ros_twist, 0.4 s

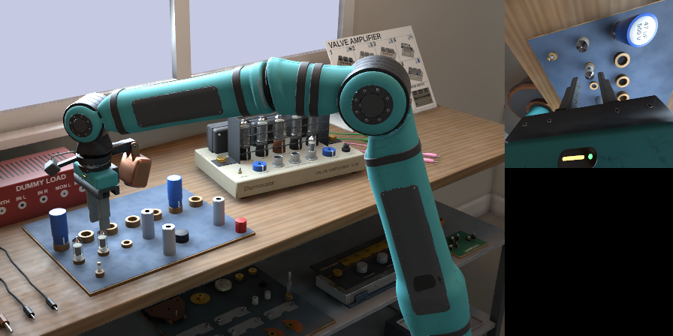R 708 327 92, 0 0 -100, 98 -20 0, 33. Camera -352 1100 762, 59 -70 -40, -76 -64 1

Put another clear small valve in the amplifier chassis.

twist: {linear: {x: -0.001, y: -0.001, z: -0.022}, angular: {x: 0.00, y: 0.00, z: 0.00}}
gripper: {position: 0.033}
